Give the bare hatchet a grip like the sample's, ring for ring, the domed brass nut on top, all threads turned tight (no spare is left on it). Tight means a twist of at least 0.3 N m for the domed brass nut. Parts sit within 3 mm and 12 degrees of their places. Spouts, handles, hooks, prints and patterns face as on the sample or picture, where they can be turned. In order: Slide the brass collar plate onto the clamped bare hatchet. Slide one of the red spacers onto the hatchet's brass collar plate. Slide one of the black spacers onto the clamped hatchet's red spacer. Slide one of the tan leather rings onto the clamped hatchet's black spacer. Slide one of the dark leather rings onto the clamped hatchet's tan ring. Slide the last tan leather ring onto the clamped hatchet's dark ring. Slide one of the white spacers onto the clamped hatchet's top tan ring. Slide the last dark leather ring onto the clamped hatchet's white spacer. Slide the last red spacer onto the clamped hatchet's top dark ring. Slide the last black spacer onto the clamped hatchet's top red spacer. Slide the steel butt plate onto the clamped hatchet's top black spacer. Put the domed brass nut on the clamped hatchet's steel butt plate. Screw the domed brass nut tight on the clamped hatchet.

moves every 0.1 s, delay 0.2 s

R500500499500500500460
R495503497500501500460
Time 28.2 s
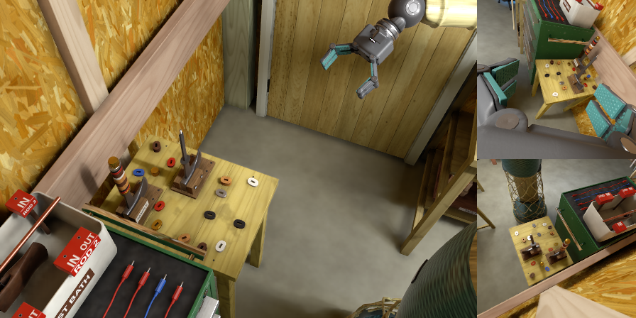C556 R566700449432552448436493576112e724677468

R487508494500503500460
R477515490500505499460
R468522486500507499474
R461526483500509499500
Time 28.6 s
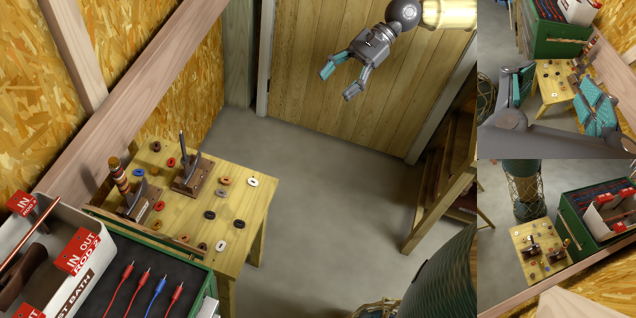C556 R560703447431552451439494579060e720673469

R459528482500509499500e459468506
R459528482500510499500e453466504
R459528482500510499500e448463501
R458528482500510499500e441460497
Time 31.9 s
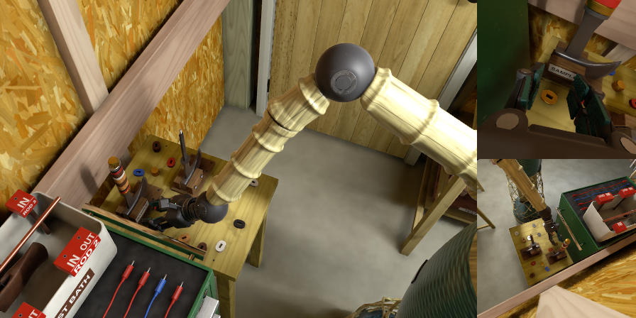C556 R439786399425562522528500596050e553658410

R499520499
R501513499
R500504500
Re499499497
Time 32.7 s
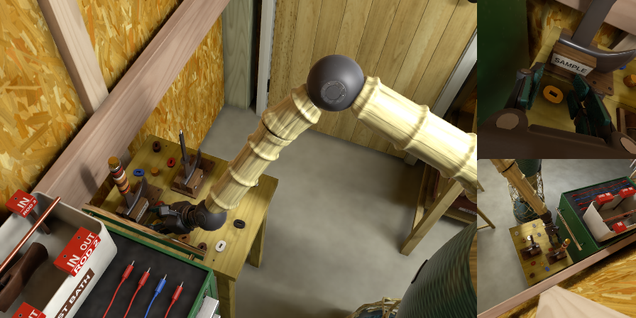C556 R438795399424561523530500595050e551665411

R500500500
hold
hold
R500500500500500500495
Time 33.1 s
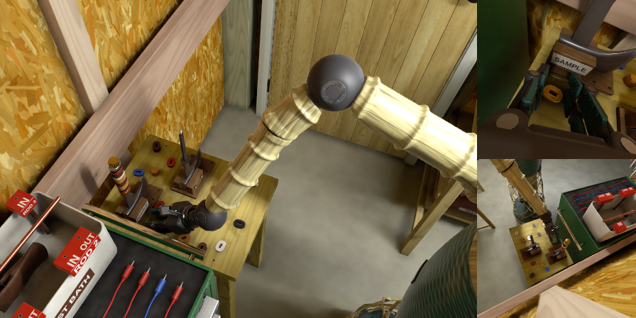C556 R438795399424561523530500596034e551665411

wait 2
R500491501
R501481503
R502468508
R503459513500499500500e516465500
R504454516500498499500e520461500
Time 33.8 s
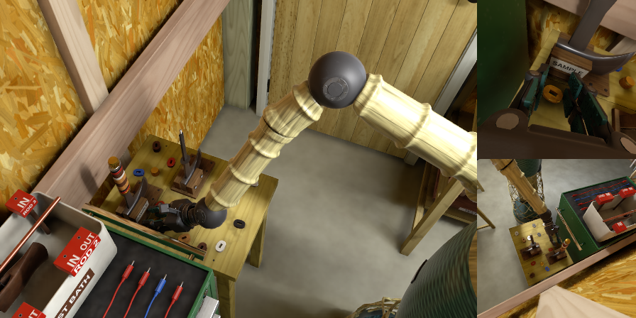C556 R439790400424561523530500595034e554658411

R504453518500498499500e522462501
R504453520500498500500e523464501
R503453520500498500500
R503453520500498500500
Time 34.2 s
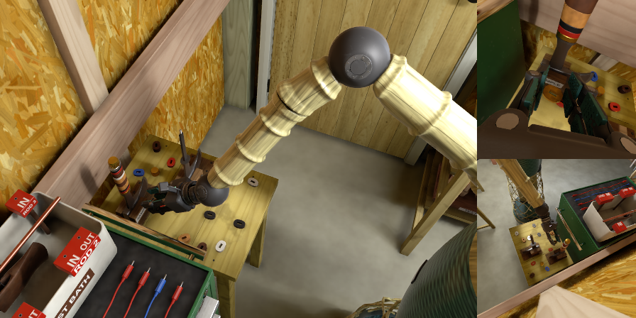C556 R441769407424562521527500596034e563642411

R504454520500497500500
R504455520500497500500
R504454522500496500500
R506455524500495500500
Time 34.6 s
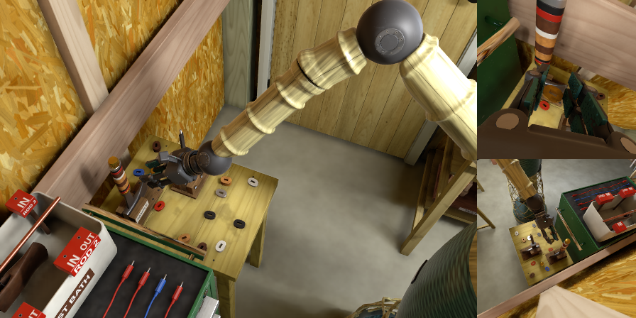C556 R443749416423561518523500597034e574629413

R508458525500495500500
R511464528500495500500
R513470528500495500500
R512479524
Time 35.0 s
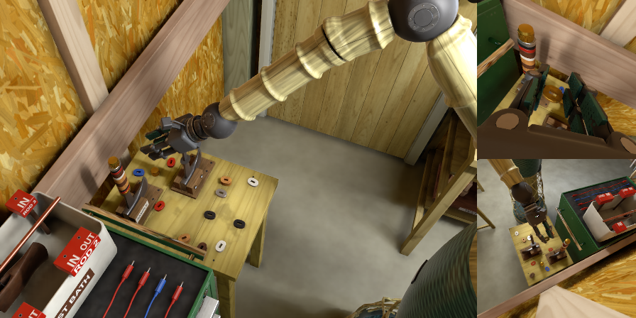C556 R446730427422561513516500599034e586619416

R509488517500498500500
R504495507
hold
hold
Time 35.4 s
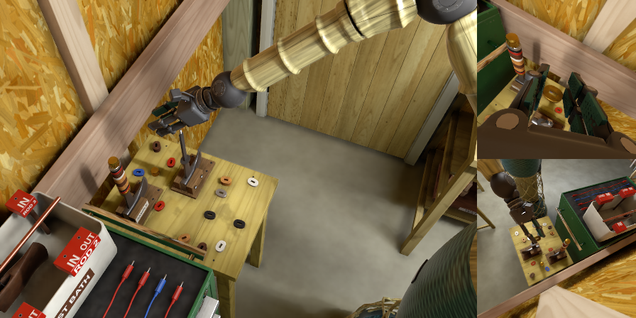C556 R451722436421561509512500599034e593617421

R506499499
R514499500
R521499500
R523500500
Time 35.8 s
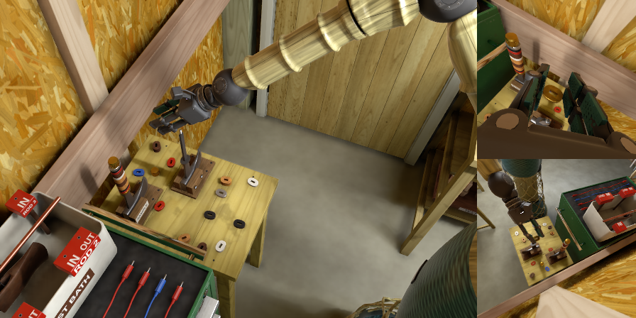C556 R452722436421561509512500599034e596616423

R517504499
R509506499
R503508500
R501508500e498504504
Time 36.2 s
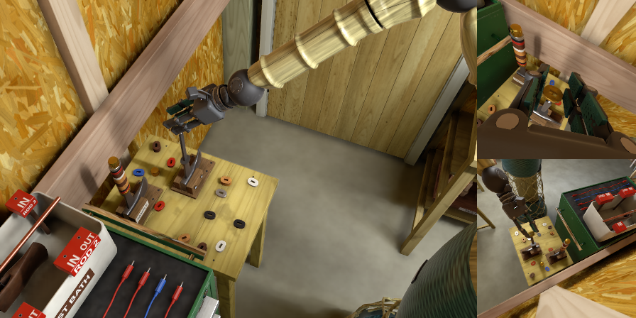C556 R461723436421561509512500599034e602615427

R501509500e497505505
R500509499e497506506
R499509499e497507506
R500510500e497508507
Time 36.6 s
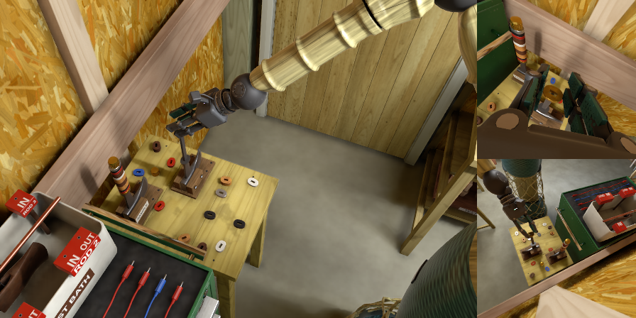C556 R461727436421561509512500599034e601618429

R500516500e496512511
R500523500e494517515
R500532499e493524520
R500538499e491530523
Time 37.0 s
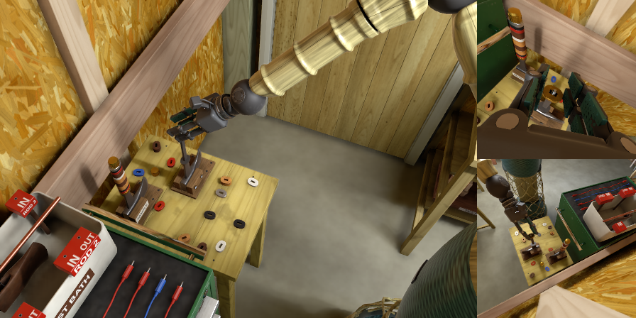C556 R461733436422561509512500599034e599623434

R500541499e490533524
R500540499e491533523
R500533499e493528518
R501525499e495522513
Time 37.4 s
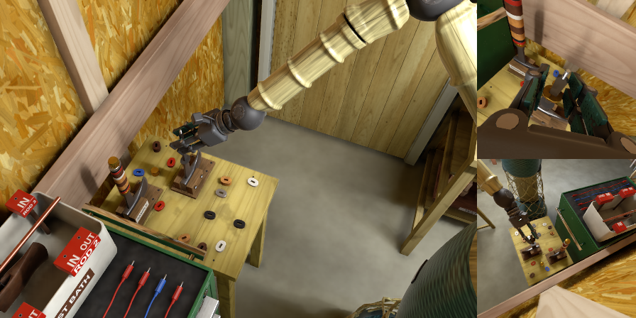C556 R461749436422561509512500599034e595636443

R501516499e497514509
R500509499e498509505
Re500503502
hold
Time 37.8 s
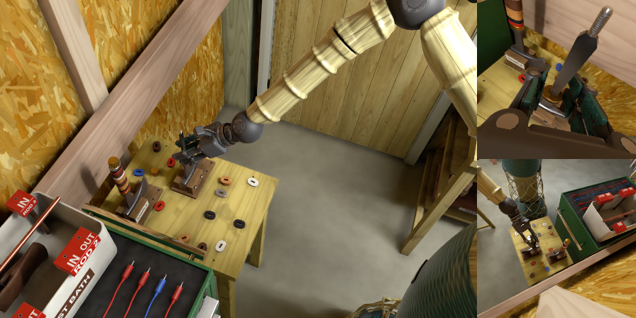C556 R461759436422561509512500599034e593643447

hold
R500500499499500500514
hold
hold
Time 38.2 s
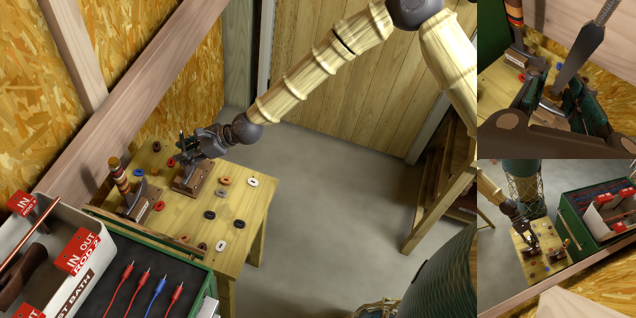C556 R461760436422561509512500599034e593644448

hold
R504499499e502497500
R513499498e508496503
R521499495501501502500e515498509
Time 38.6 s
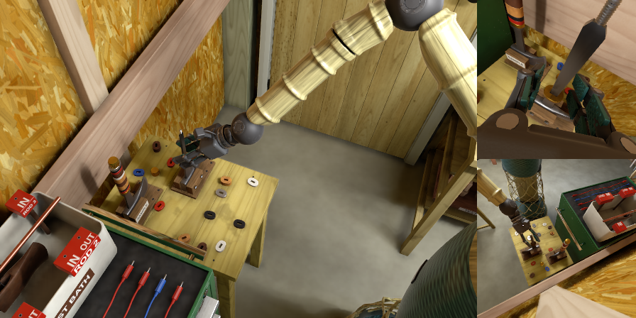C556 R461760436422561509512501599049e593643448

R527500490501503504500
R523502482501504505500
R513505475501505507500
R499510469501504509500
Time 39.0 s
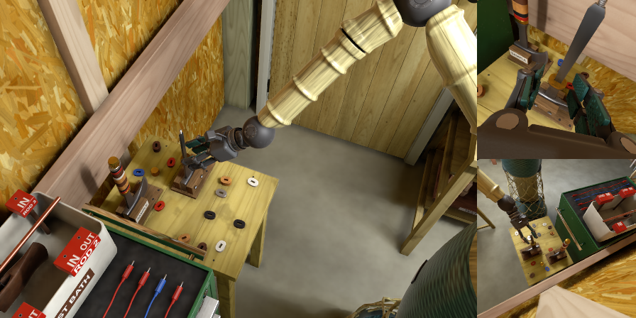C556 R471760432420558512515500599048e600644453

R486516467501503509500e474533502
R475521469501503508500e464536494
R467526474501503507500e460540490
R464530482501504506500e460542487
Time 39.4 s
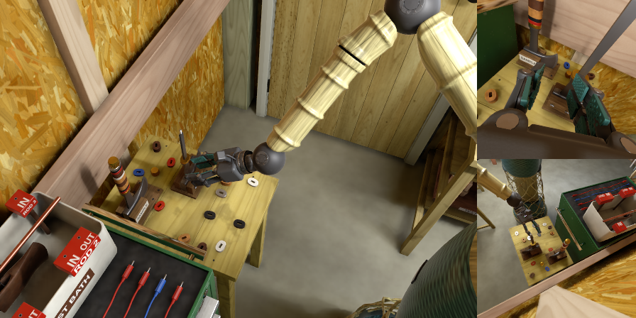C556 R469765419414548518521501598048e590657454

R462532491501505505500e461543484
R463532497501506504500e465539482
R465531502501507503500
R471527504501507502500
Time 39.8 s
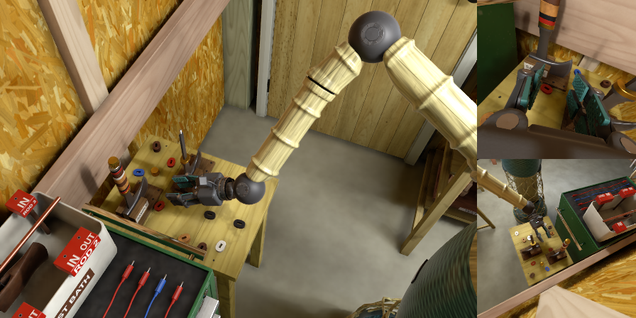C556 R453778413412541525527501596048e573674447

R479520504501506502500
R488511503
hold
hold
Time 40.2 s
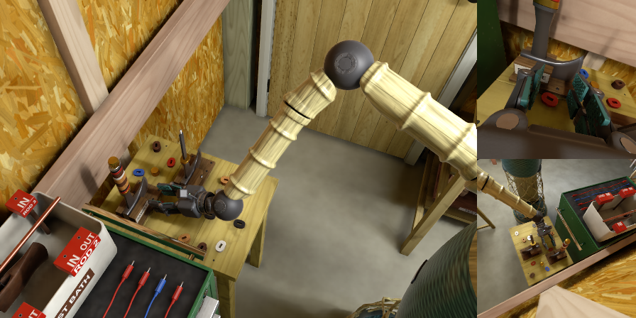C556 R441789415413538533536501593048e565686442

R500500500
hold
hold
R501506500
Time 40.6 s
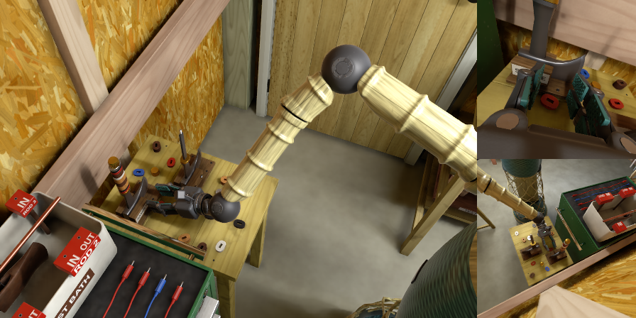C556 R441789415413537533536501593048e565686442

R501512500
R500515500
R499512500
R500508500
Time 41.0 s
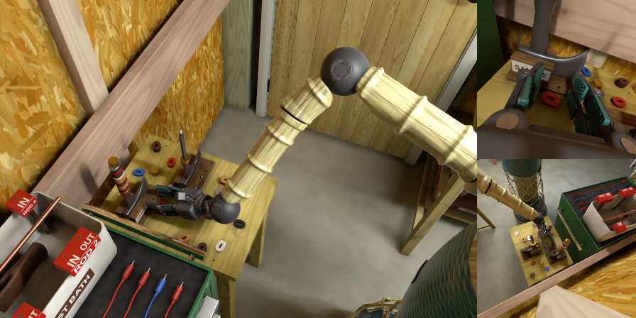C556 R441793415414538533536501593048e564689442

hold
R500500500
R500500499500500500482
hold
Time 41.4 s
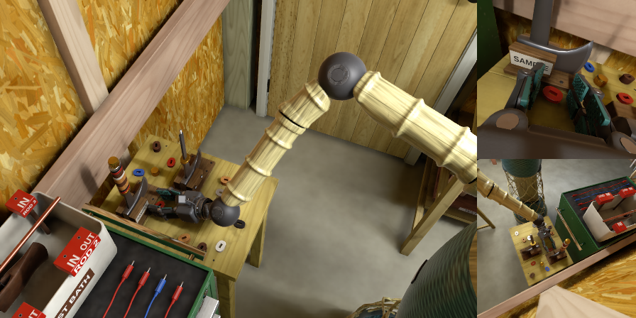C556 R441796415413537533536500593049e564691442

hold
hold
hold
R500499500500500500495
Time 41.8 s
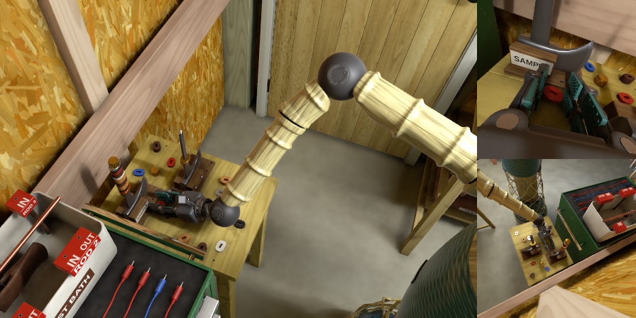C556 R441796415413537533536500593034e564691442

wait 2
R500500500
R500499500
R501491500
R501481501e504480500
R502467502
R502458503500499500500
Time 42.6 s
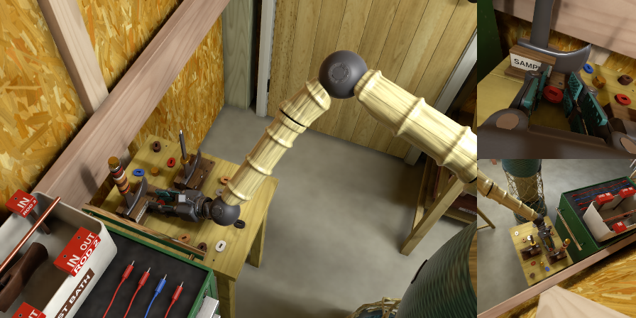C556 R441792415413537533536501593034e565688442

R503452504500498499500
R503450506e517458503
R503450505500498500500e518458501
R503450505500497500500e520461502
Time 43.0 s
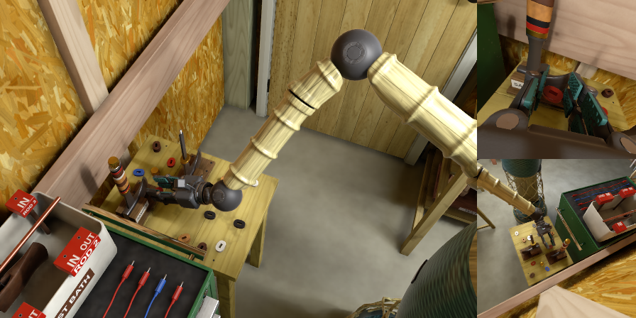C556 R443771417413538532534500594034e571671444

R503449506500496500500e523462503
R503449507500495500500e524464503
R503450508500494500500e526466504
R503451509500493500500e529468505
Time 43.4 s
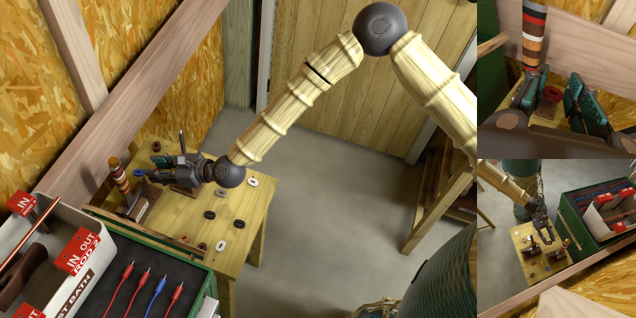C556 R444749420411537527529500596034e581654445

R505454513500492500500e532473509
R508458518500491500500e534480513
R512468525500492500500
R514479528500494500500
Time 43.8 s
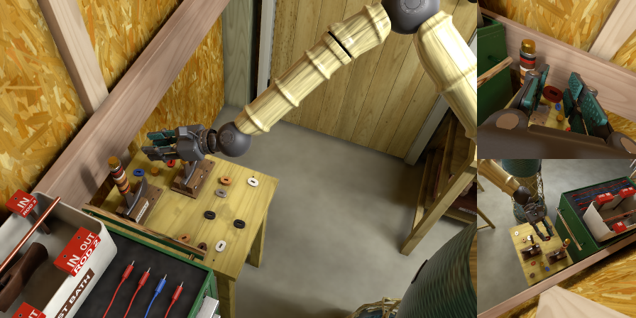C556 R447729425409538516517500598034e595642448

R512488525500496500500
R509494518500498500500
R505498508
R502499502
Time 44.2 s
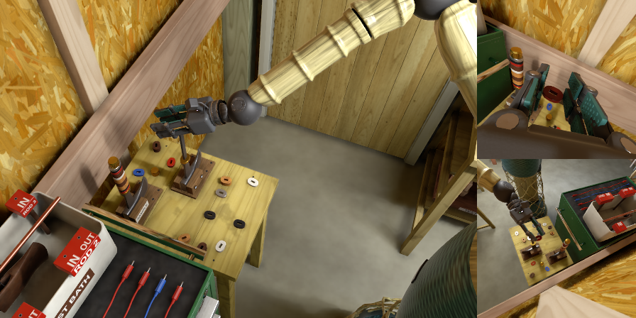C556 R452722436408538510511500599034e606641455

R500500500
hold
R501500500
R506499499
R513499499
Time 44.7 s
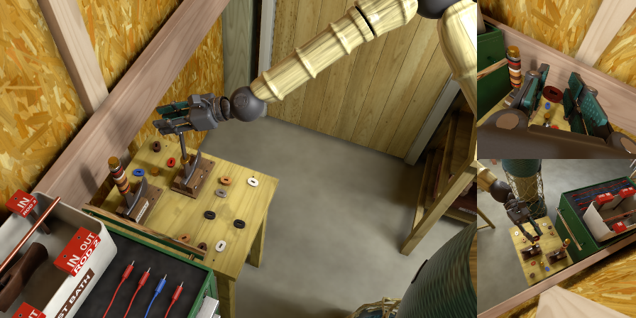C556 R453722436408538510511500599034e607642456

R520500500
R523501500
R517503500e513500506
R509506499e506502504
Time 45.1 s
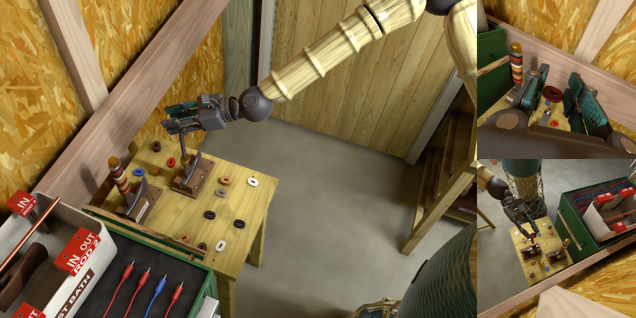C556 R461722436408537510511500599034e614641459

R503508499e501505504
R501509500e498506503
R500509500e498507503
R500509499e498508504
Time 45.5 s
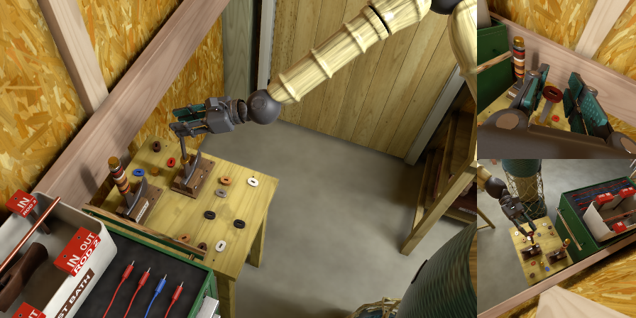C556 R463726436408538510511500599034e615643460

R500509500e498508504
R500510500e497508504
R500515499e496513506
R500521499e495518508
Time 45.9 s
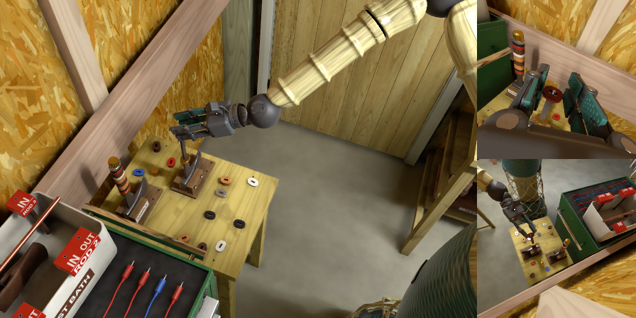C556 R463730436408538510511500599034e614646462

R500530499e493525510
R500536499e491531511
R500539499e491533511
R500538499500500501500e492532510
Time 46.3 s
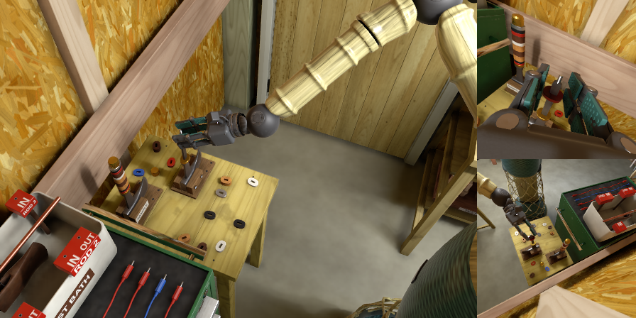C556 R463742436408538510511500599034e611656466

R500531499
R500523499
R500515499
R500508499
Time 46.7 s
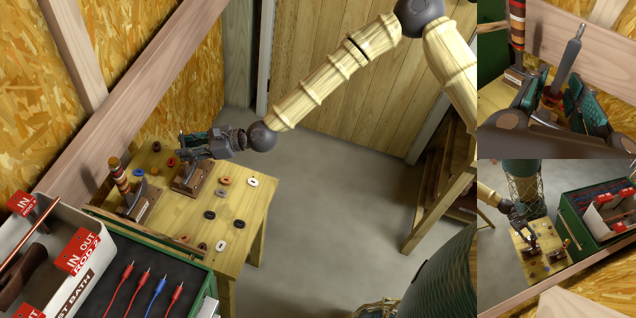C556 R463756436408537510511500599034e608668469

R500504499
hold
hold
hold
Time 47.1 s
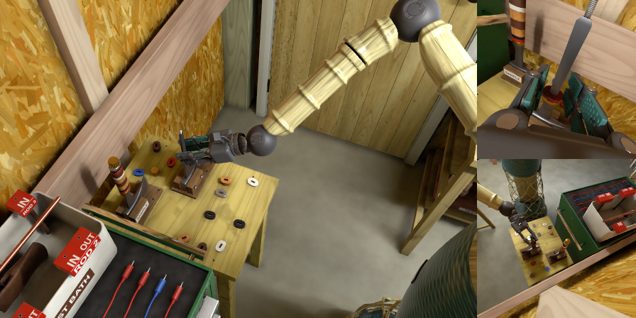C556 R463759436408537510511500599034e607670470

R500499499500500500514
hold
hold
hold
R504502499499500499500
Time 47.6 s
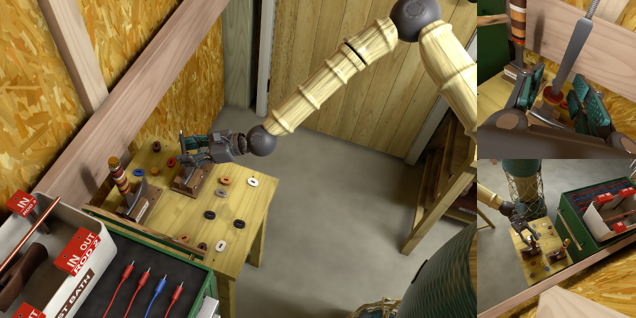C556 R463758436408537510511500599049e607670470

R511504498499501497500
R518509494499502494500
R522517488499504490500
R522526481499505486500
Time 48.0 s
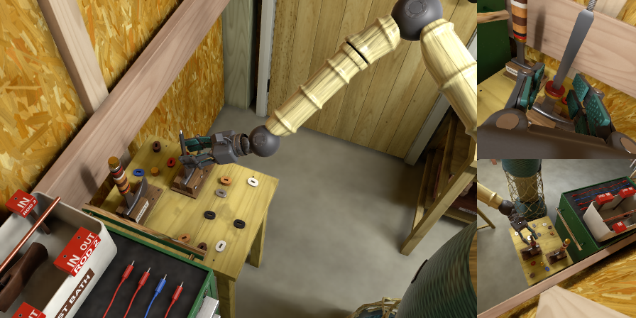C556 R468761435410541511513501599049e608667469

R518530476498506484500e467465465
R514531472497506483491
R510532467497506483500
R506533465497505484500
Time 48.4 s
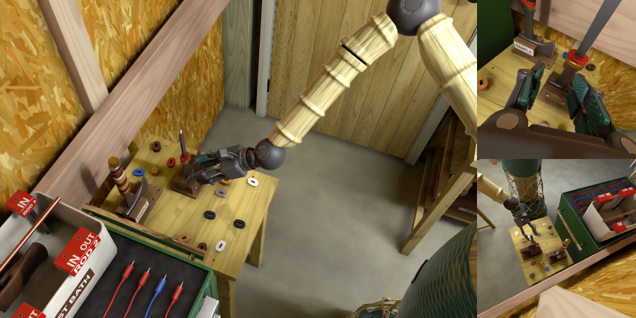C556 R476773425422560516521501598047e596655457

R503532466497504485500
R501527471498503487500e461487453
R499518480498502491500e471490462
R499510489499501494500e484494477
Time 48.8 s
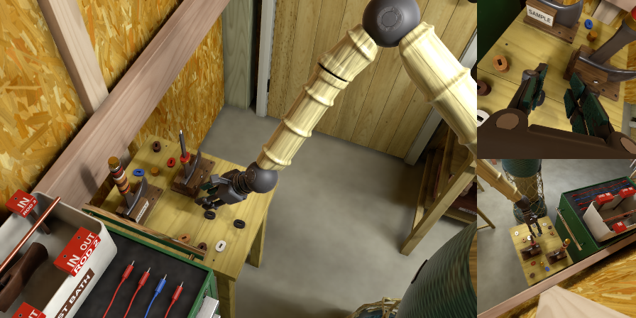C556 R477787410437576517527501596040e578649438

Re493497489
R500501500
hold
hold
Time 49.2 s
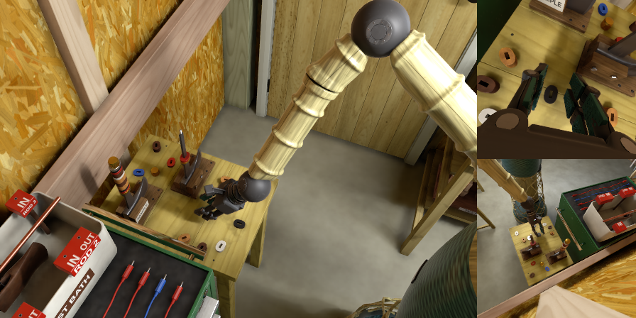C556 R477789408441579517528500596040e573647432

R500506499
R501511499
R500514499
R500512500
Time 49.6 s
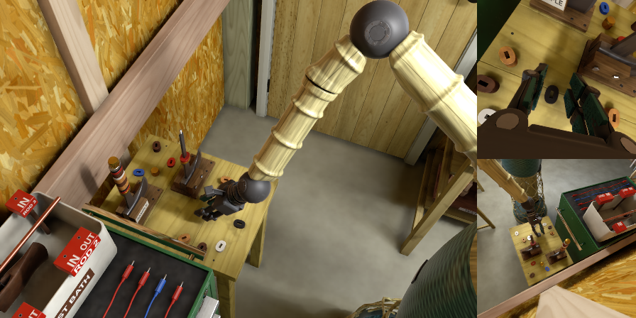C556 R477792407441579516527500596040e572650433

R500508499
R500503499
hold
hold
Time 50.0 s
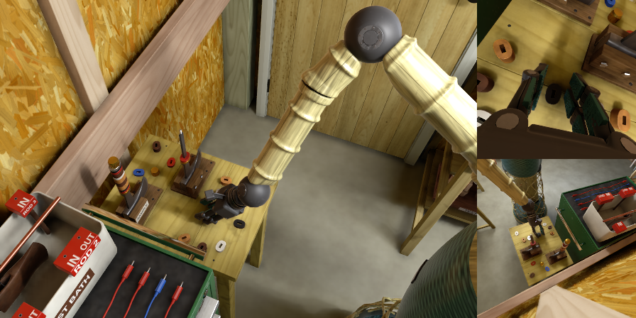C556 R477796407441579517528500596040e571653434

R500500500500500500481
hold
hold
hold
hold
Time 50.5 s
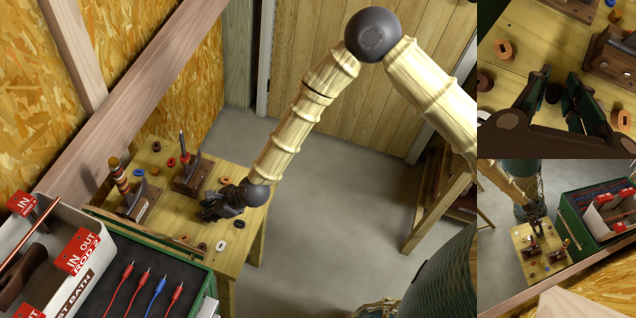C556 R477796407441579517528500596025e571653434

R500500500500500500494
hold
hold
R500491500500498500500
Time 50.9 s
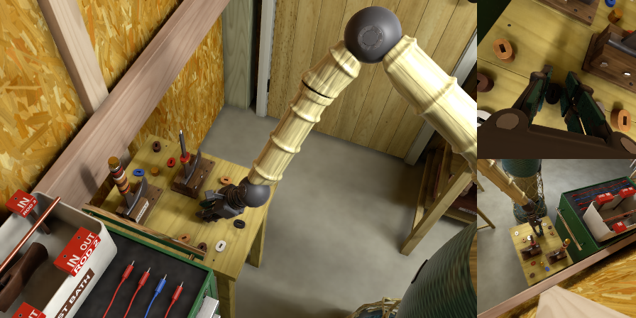C556 R477796407441579517527500596025e571653434

R499481500500495500500e508482496
R497472501500490500500e512474494
R495469502500485500500e515472495
R494468503499483500500
